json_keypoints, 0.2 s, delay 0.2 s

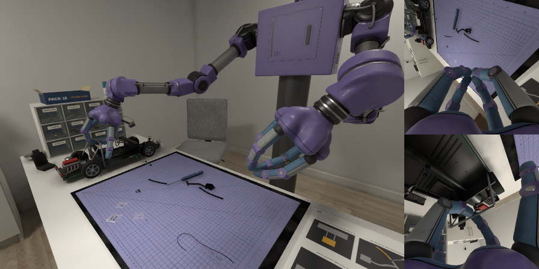R 804 -570 113, 46 -20 -87, 89 4 46, 0, tips 0 -8 162, 131 0 169, 0 10 164, -132 0 168. L 680 119 171, 21 -64 -74, -83 28 -47, 8, tips 0 14 179, 13 0 179, 0 -14 178, -13 0 179. Camera 1080 288 390, -72 -62 -31, -65 76 -3
{"right": {"points": [749.0, -546.3, 217.1, 795.1, -570.2, 108.5, 812.8, -569.4, 117.7], "thumb": [0.0, -7.6, 162.4], "index": [131.4, 0.0, 168.6], "middle": [0.0, 9.9, 163.9], "ring": [-131.9, 0.0, 168.3]}, "left": {"points": [655.5, 195.6, 260.1, 668.6, 123.2, 164.3, 691.9, 115.2, 177.6], "thumb": [0.0, 13.9, 178.8], "index": [13.4, 0.2, 178.8], "middle": [0.0, -13.8, 178.5], "ring": [-13.3, 0.2, 178.8]}}

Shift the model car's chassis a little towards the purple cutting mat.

{"right": {"points": [739.6, -539.2, 235.1, 784.7, -562.6, 125.9, 802.5, -561.0, 134.8], "thumb": [0.0, 6.0, 150.6], "index": [126.3, 0.0, 171.6], "middle": [-0.1, -13.9, 141.5], "ring": [-127.3, 0.0, 171.2]}, "left": {"points": [655.4, 195.5, 260.3, 668.4, 123.2, 164.4, 691.8, 115.2, 177.8], "thumb": [0.0, 13.9, 179.4], "index": [13.3, 0.3, 178.9], "middle": [0.0, -14.0, 178.6], "ring": [-13.3, 0.3, 178.9]}}
